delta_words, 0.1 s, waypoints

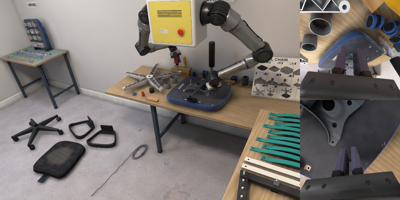R 353 883 1470, 9 88 47, 97 -19 17, 10. L 148 811 1936, 27 91 -30, 96 -29 -1, 20. Base. Camera 1640, -7 52 85, 99 14 0

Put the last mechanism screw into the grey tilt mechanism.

R left 28 up 10 near 7 tipaway 26 ccw 2 tipleft 7 close 3 L near 1 B500500500
